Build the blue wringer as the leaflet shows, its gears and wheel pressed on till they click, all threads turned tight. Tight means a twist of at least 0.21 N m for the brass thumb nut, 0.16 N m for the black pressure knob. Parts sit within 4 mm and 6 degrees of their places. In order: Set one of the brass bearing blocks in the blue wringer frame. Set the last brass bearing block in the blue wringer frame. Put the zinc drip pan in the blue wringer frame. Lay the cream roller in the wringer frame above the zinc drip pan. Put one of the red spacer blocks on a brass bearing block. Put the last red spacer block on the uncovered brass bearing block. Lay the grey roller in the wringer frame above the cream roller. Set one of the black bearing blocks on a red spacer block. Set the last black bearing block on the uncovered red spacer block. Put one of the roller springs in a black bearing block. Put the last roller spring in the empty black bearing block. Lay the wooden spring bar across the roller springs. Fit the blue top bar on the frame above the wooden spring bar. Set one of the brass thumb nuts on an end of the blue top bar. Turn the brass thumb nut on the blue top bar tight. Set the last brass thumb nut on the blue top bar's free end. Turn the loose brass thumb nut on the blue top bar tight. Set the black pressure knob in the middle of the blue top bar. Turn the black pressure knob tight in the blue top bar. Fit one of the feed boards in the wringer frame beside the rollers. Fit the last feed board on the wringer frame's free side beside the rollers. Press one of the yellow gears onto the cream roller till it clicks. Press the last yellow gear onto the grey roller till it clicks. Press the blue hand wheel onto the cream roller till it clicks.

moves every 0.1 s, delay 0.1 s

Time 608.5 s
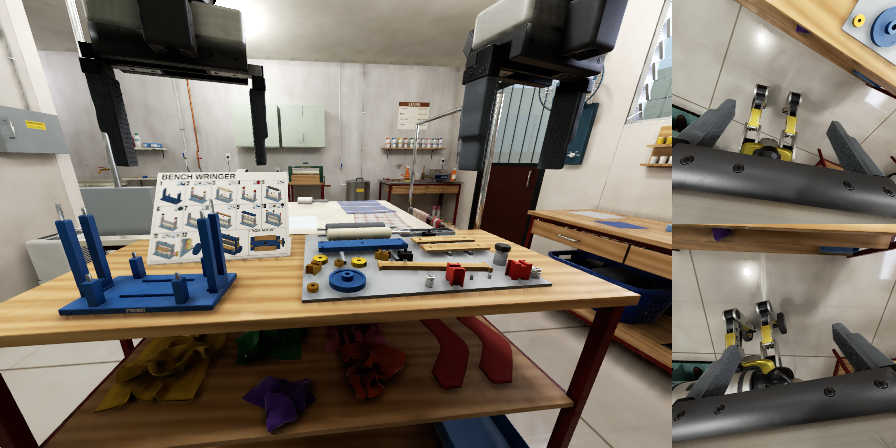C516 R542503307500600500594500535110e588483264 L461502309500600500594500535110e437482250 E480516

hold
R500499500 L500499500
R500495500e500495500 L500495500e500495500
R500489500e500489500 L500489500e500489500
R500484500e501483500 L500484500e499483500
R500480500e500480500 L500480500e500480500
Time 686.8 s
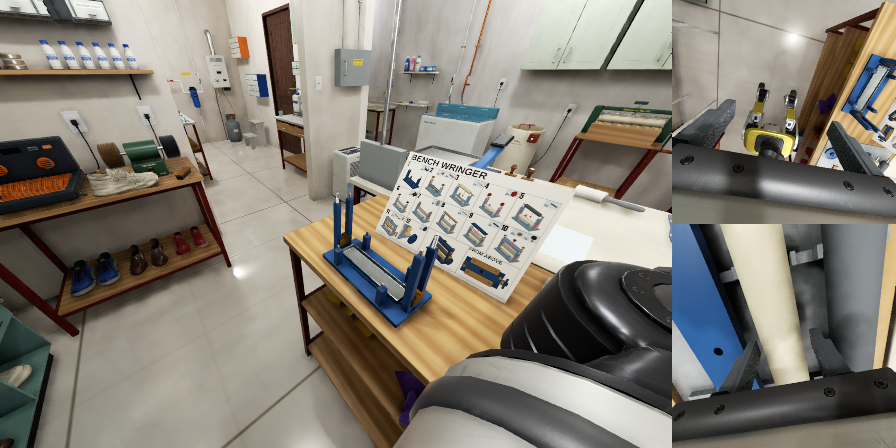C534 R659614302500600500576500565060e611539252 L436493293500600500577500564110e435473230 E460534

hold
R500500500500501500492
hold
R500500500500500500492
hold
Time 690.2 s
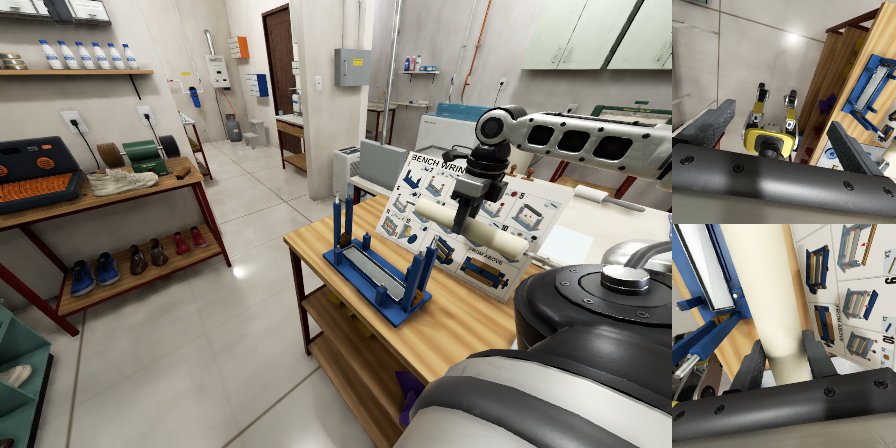C534 R567575354500600499578500562043e605523293 L436493293500600500577500564110e435473230 E460534

R453488526
R453488526
R453488526
R453488526501501500500
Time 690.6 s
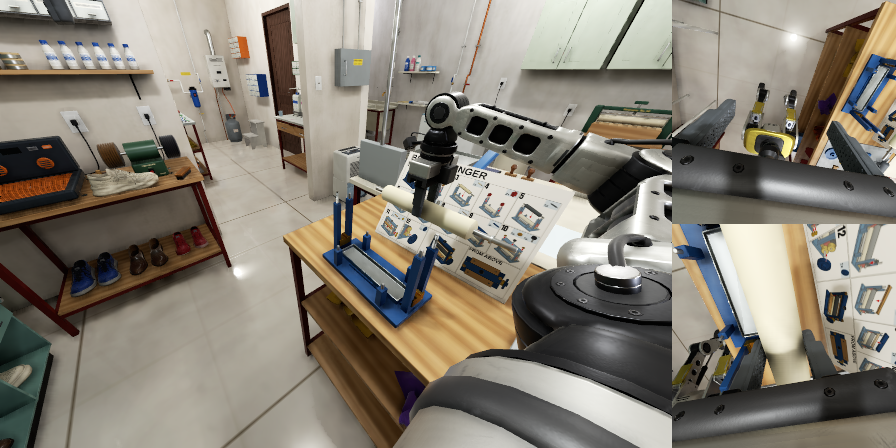C534 R547571366501600499579500561043e593533314 L436493293500600500577500564110e435473230 E460534

R453488526e452516535
R452489526e451505530
R452488526e452493525
R453488526e453483521
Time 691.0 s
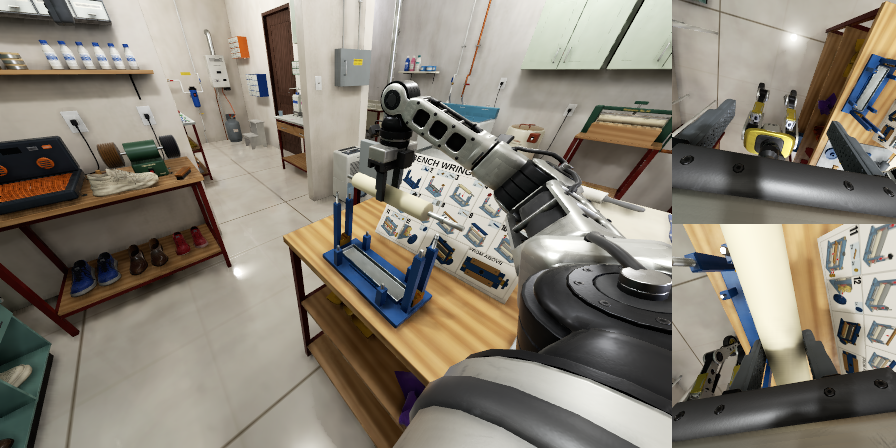C534 R527567377501600499580500560043e572540329 L436493293500600500577500564110e435473230 E460534

R453487527501500501500e449479516
R453487527 Le500500500
R456489525501500500500
R461490522
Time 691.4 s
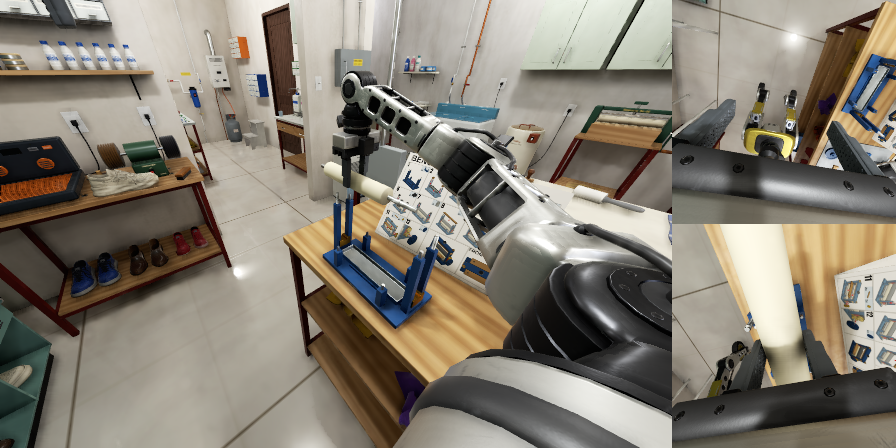C534 R507563388500600499580501560043e550533337 L436494293500600500577500564110e435473229 E460534

R467490519
R475492515501500501500
R484494510
hold
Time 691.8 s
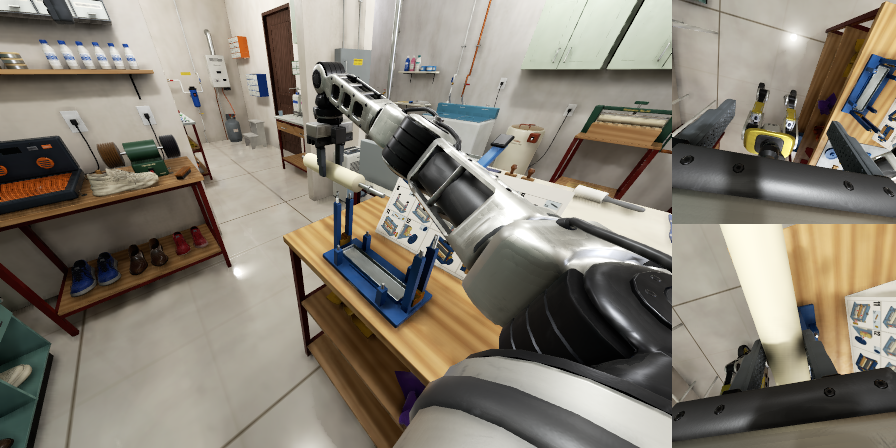C534 R492559396500600499580501560043e526525336 L435493293500600500577500564110e435473230 E460534

R499497502
R502498501
hold
B497500500
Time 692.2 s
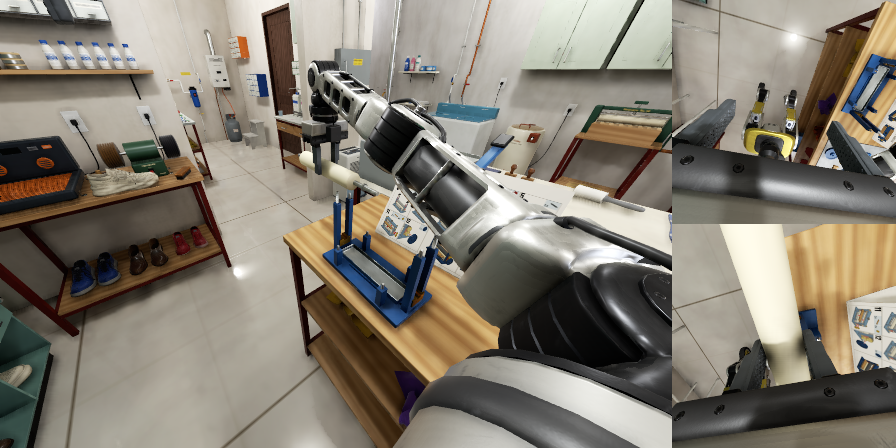C534 R490559398500600500580500560043e521523335 L436493293500600500577500564110e435473230 E460534

B489500500
B475500500
B460500500
B448500500
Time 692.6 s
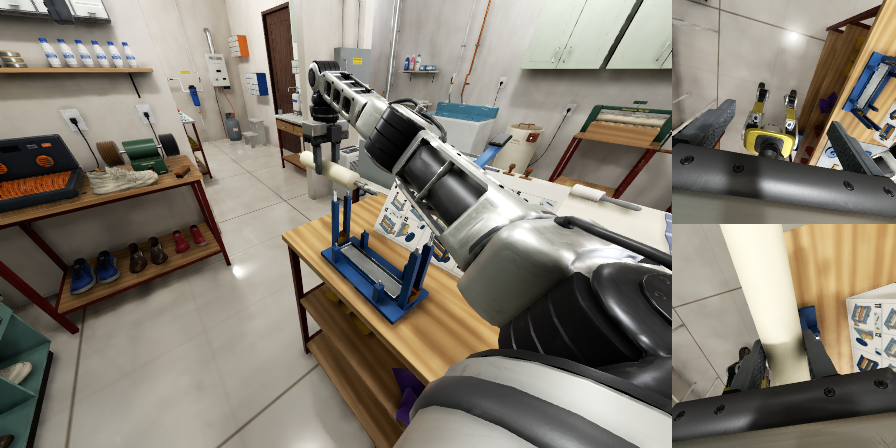C534 R491559398500600499580500560043e521522334 L435494293500600500577500564110e436473229 E460534

B442500500
B439500499
B441500499
B447500500
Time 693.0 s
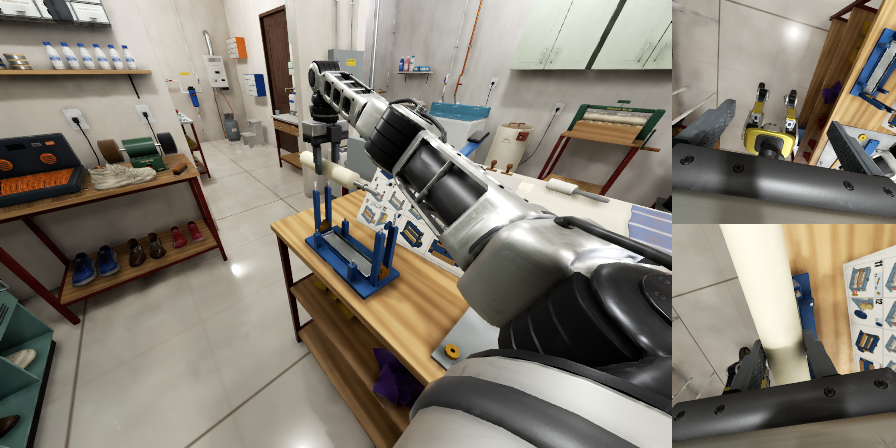C534 R491559398500600500580500560043e521523335 L436493293500600500577500564110e435473230 E460534

B457500500
B469500500
B484500500
hold
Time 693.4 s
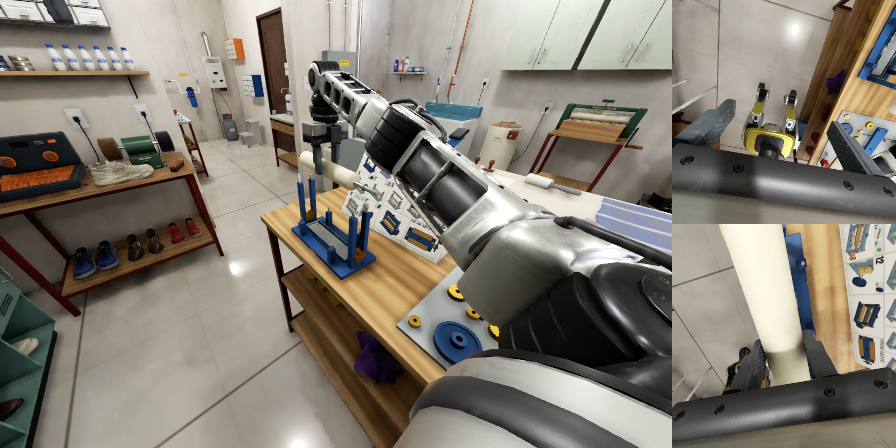C534 R490558398500600500580500560043e520523335 L436493293500600500577500564110e435473230 E460534

hold
hold
hold
hold
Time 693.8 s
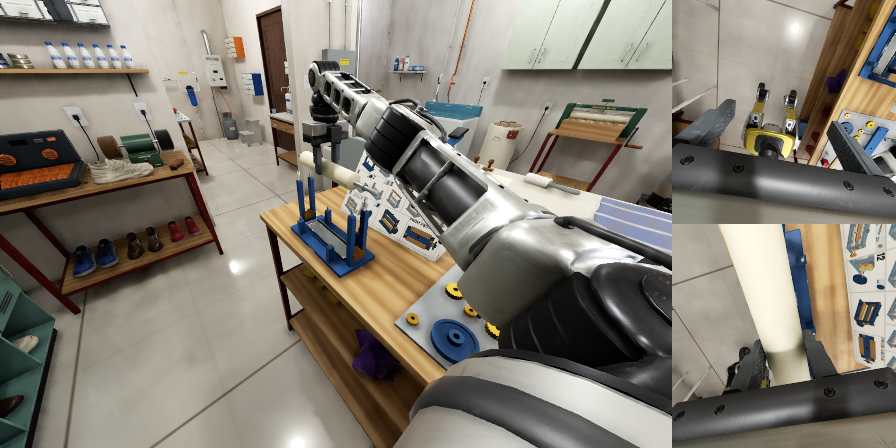C534 R491559398500600500580500560043e521523335 L435493293500600500577500564110e435473229 E460534

hold
hold
R501507499
R501516498
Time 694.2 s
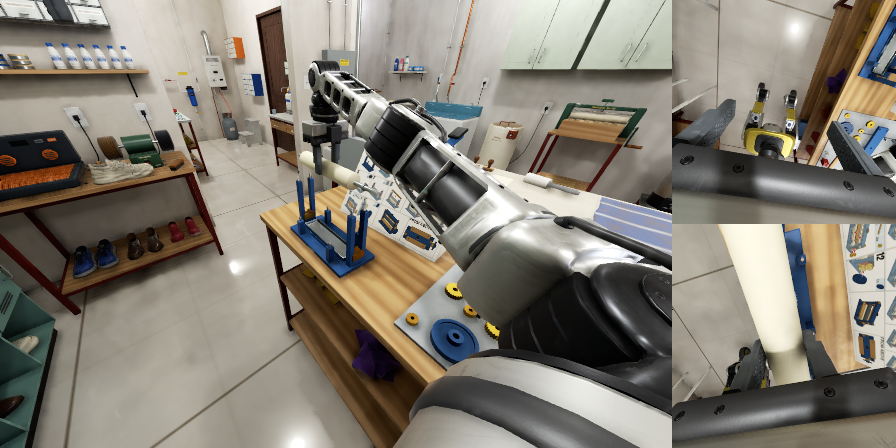C534 R491559398500600500580500560043e521523335 L435493293500600500577500564110e435473230 E460534

R502523499
R501524499
R500524499
R499523499
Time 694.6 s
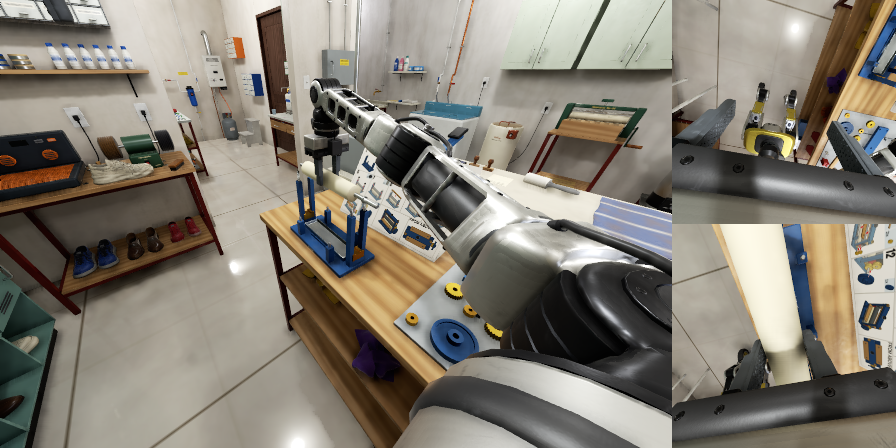C534 R491568398500600500580500560043e527530337 L436493293500600500577500564110e435473230 E460534

R500520499
R500518499
R500518499
R500522499
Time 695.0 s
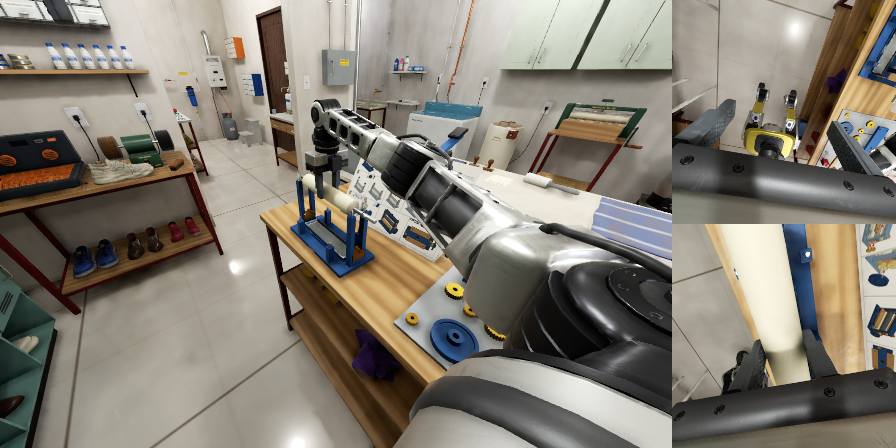C534 R491578397500600500580500560043e529536337 L436493293500600500577500564110e435473230 E460534

R501527500
R501530500
R500530500
R499530499
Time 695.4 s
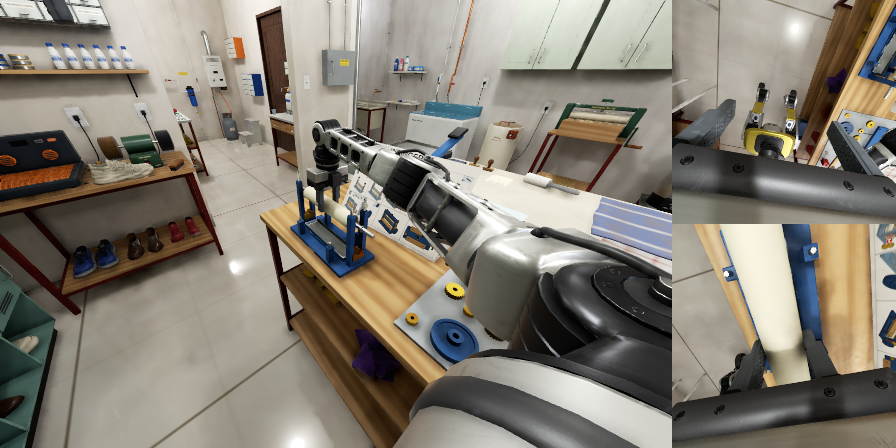C534 R491590397500600500580500560043e530542337 L435493293500600500577500564110e435473230 E460534

R500528499
R501524499
R500516500
R499509500
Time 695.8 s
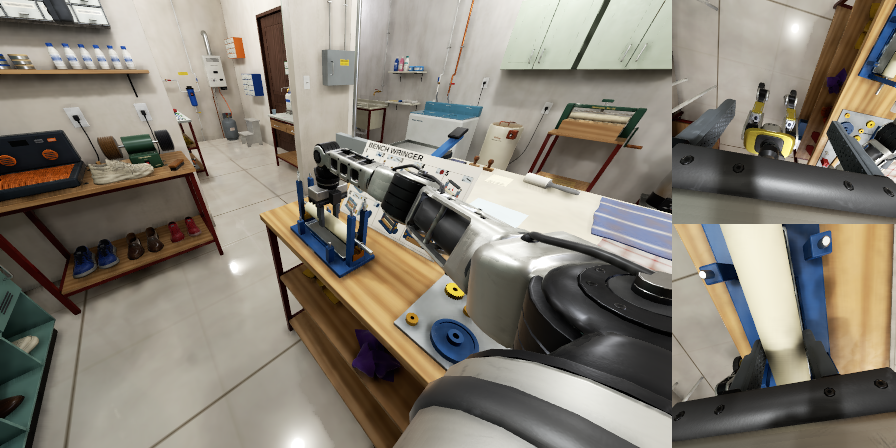C534 R491603397500600500580500560043e530548336 L435493293500600500577500564110e435473230 E460534

R500506499
R500506499
R500506500
R500505500
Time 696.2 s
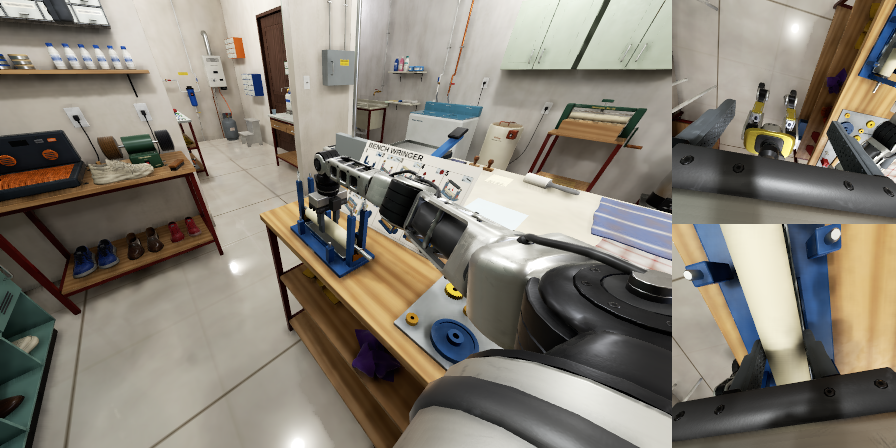C534 R491608397500600500580500560043e529550336 L435493293500600500577500564110e435473230 E460534

R500502499
hold
hold
hold
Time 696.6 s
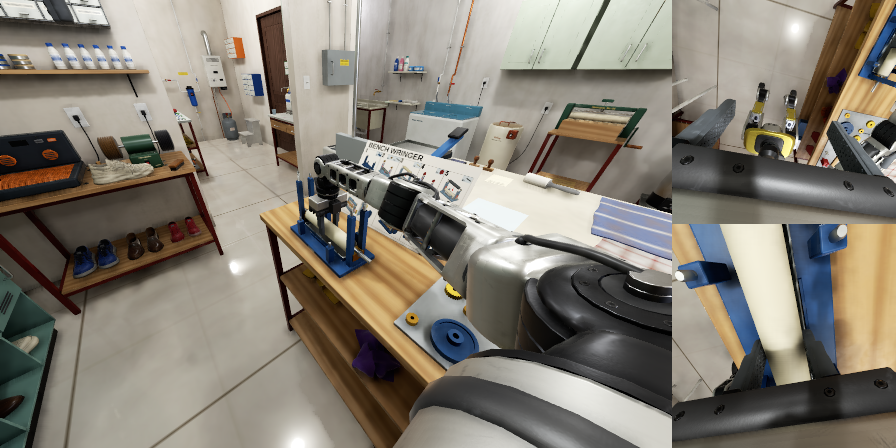C534 R491610397500600500580500560043e529551336 L435493293500600500577500564110e435473230 E460534

R500498500
R500500500501500500517
hold
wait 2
R500499500
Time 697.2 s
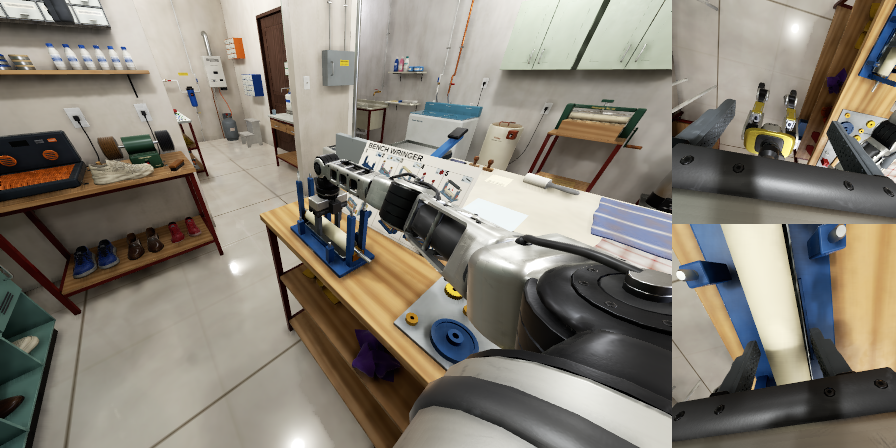C534 R491609397500600501580500560060e529551336 L436493293500600500577500564110e435473230 E460534

R500492500
R500483500e504489503
R501471500
R501461500
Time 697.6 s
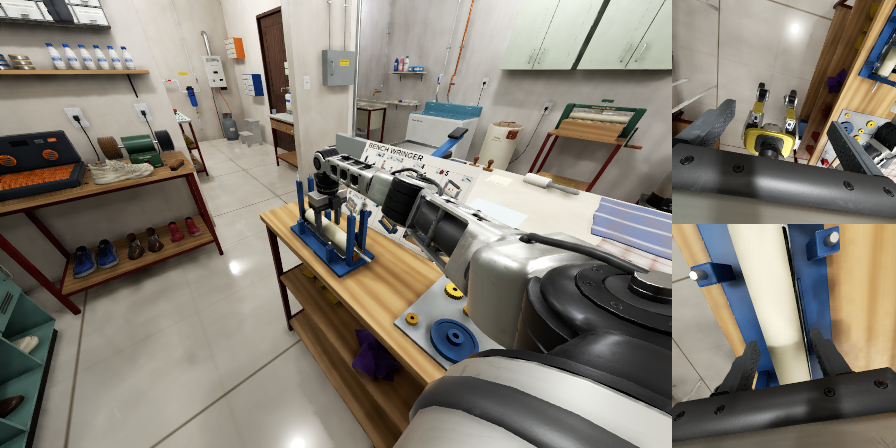C534 R491605397500600501580500560060e530549336 L435493293500600500577500564110e435473230 E460534

R500454500
R500451500
R500449500
R500450500
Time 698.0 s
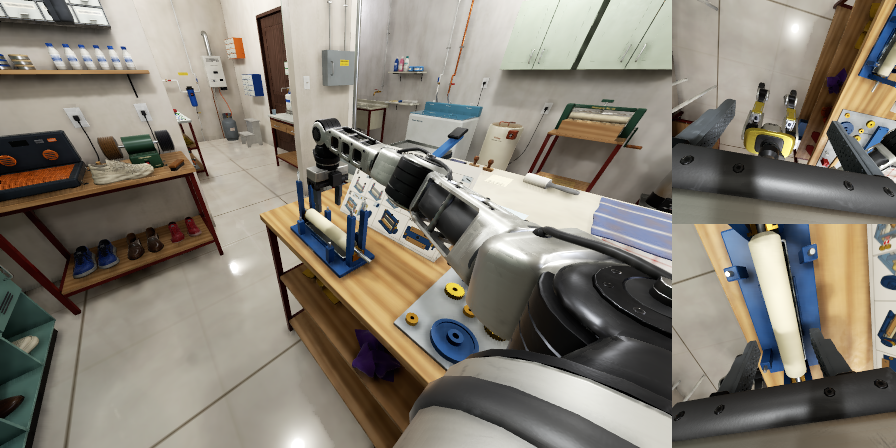C534 R491585398500600501580500560060e531541338 L435493293500600500577500564110e435473230 E460534

R500453500
R500458500
R500468500
R500479500
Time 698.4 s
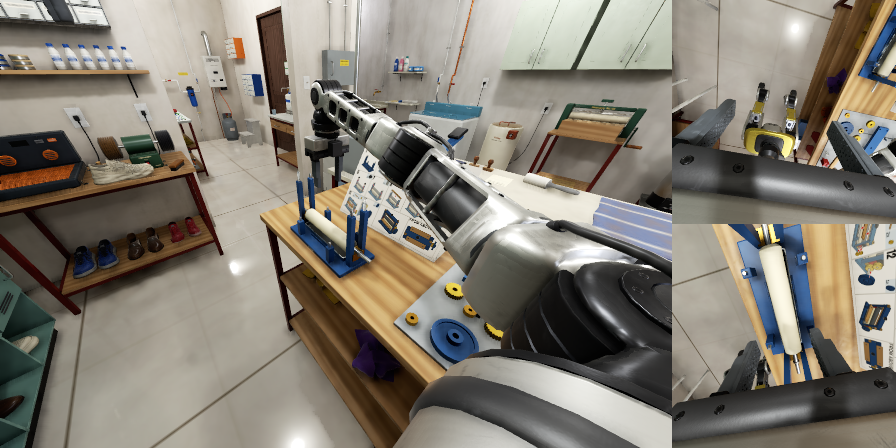C534 R491566398499600501580500560060e527530337 L435493293500600500577500564110e435473230 E460534

R500490500
hold
hold
hold
B496500500
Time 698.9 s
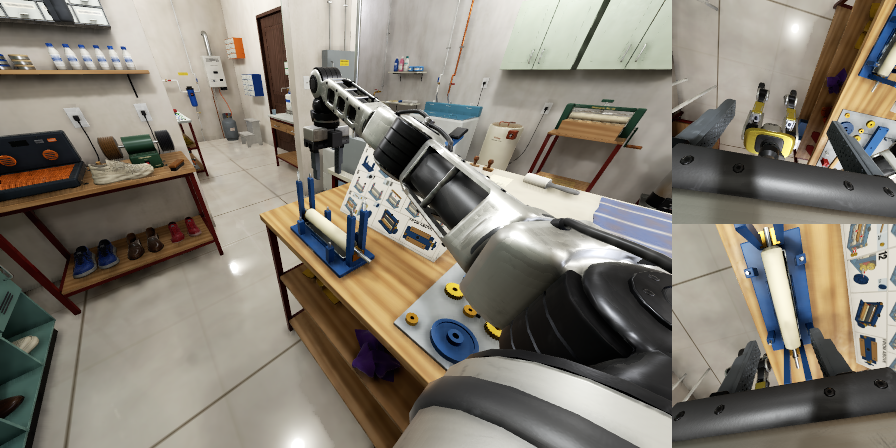C534 R491562398500600501580500560060e525526336 L436493293500600500577500564110e435473230 E460534

B488500500
B477500500
B468500499
B460500499
